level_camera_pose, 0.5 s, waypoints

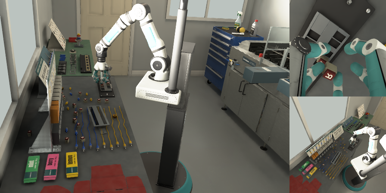R -261 800 1922, 1 100 -7, -100 2 9, 49, tips 0 -33 146, 30 -10 146, 19 26 146, -19 27 146, -31 -10 146. Base. Camera 883, 4 42 90, 100 -8 0
R435700731501600493400502509049t500500500i500500500m500500500r500500500l500500500 B500500500

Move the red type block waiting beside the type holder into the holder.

R438703730502600493400503509048r500499500l500500499
